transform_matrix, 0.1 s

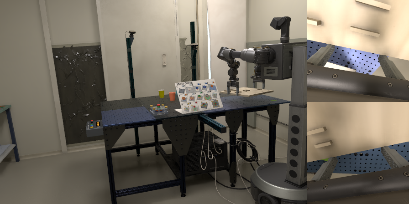R 512 -316 108, -1 -2 -100, 100 -4 -1, 102. L 529 53 109, -1 2 -100, -100 4 1, 102. Base. Camera -1118 1913 574, 85 -49 -20, -51 -85 -7
right matrix: 0.041 0.999 -0.010 0.512 0.999 -0.042 -0.019 -0.316 -0.020 -0.010 -1.000 0.108; gripper: 0.102
left matrix: -0.041 -0.999 -0.012 0.529 -0.999 0.041 0.018 0.053 -0.018 0.013 -1.000 0.109; gripper: 0.102
base: 0.000 0.000 0.000

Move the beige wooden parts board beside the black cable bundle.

right matrix: 0.035 0.999 0.001 0.511 0.999 -0.035 0.033 -0.297 0.033 0.000 -0.999 0.115
left matrix: -0.034 -0.999 0.000 0.524 -0.999 0.034 -0.037 0.032 0.037 -0.001 -0.999 0.116
base: 0.000 0.000 -0.004
